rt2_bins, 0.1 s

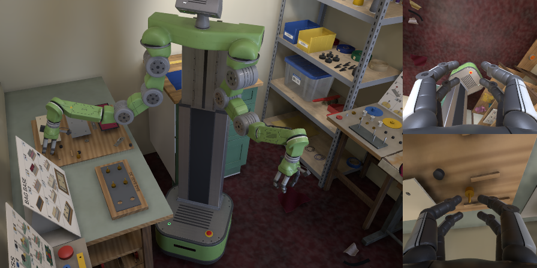R 345 -689 867, 18 -29 -94, 86 51 0, 28, tips 19 -22 147, 18 22 147, -18 22 146, -18 -22 147. L 326 471 945, 0 0 -100, 85 -52 0, 40, tips 18 28 147, 18 -28 146, -18 -28 146, -18 28 146. Base. Camera 1493 362 2031, -78 -18 -60, -26 97 4

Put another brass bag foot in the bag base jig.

0 128 128 124 128 128 128 198 128 128 128 128 128 128 128 128 128 128 128 128 128 128 128 128 128 128 175 128 128 128 128 128 128 128 128 128 128 128 128 128 128 128
